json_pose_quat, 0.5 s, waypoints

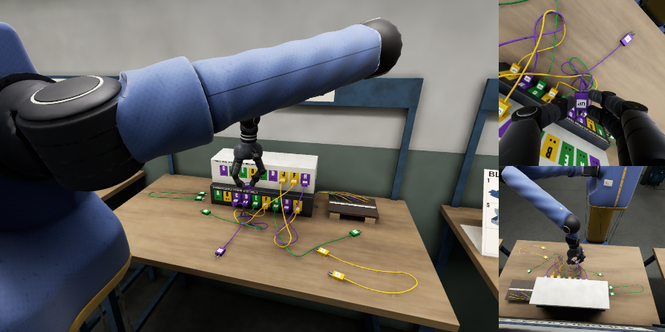R 714 -265 192, 4 6 -100, -56 83 3, 19, tips 0 -22 175, 15 19 177, -15 19 177. Base. Camera -222 -562 667, 88 27 -38, 29 -96 -2
{"arm": {"position": [0.714, -0.265, 0.192], "rotation": [0.029, -0.289, 0.956, 0.025], "gripper": 0.019, "thumb": [0.000, -0.022, 0.175], "index": [0.015, 0.019, 0.177], "middle": [-0.015, 0.019, 0.177]}, "base": [0.000, 0.000, 0.000]}

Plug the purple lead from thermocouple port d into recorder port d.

{"arm": {"position": [0.802, -0.338, 0.181], "rotation": [0.038, -0.007, 0.999, 0.012], "gripper": 0.004, "thumb": [0.000, 0.004, 0.164], "index": [0.015, -0.001, 0.169], "middle": [-0.015, -0.001, 0.169]}}
